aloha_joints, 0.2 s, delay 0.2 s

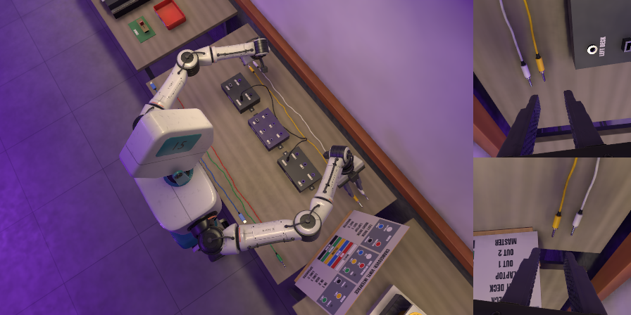R joints 96 28 -108 63 70 -89 -57, 633 -357 130, 17 -52 -84, 99 9 14, 36. L joints 92 34 -99 56 69 -93 -69, 614 428 132, 4 46 -89, -100 1 -4, 36. Torso joints 403. Base. Camera 139 -371 1459, 11 29 -95, 84 -53 -6
[1.610, 0.598, -1.720, 0.972, 1.211, -1.621, -1.197, 0.28, 1.673, 0.487, -1.879, 1.101, 1.222, -1.555, -0.988, 0.28, 0.403, 0.000, 0.000, 0.000]

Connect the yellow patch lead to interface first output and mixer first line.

[1.508, 0.469, -1.797, 0.816, 1.083, -1.541, -1.204, 0.28, 1.548, 0.337, -1.984, 0.882, 1.090, -1.501, -1.098, 0.28, 0.403, 0.000, 0.000, 0.000]
